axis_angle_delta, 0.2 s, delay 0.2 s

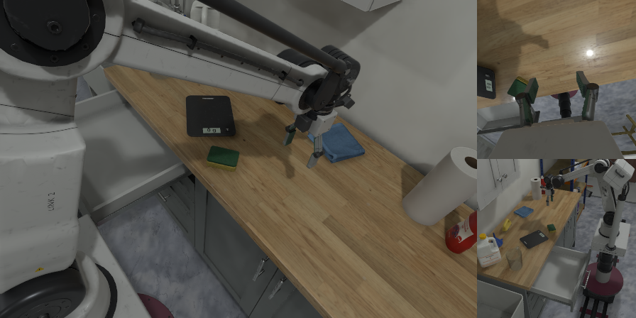R 643 -63 1081, -1 0 -100, -8 -100 0, 79. Base. Camera 137 -304 1633, 49 43 -76, 75 -65 11

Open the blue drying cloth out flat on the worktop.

position: 11.5 -1.3 -1.5; rotation: -0.04 -0.17 -0.98 4.5; gripper: 6.4
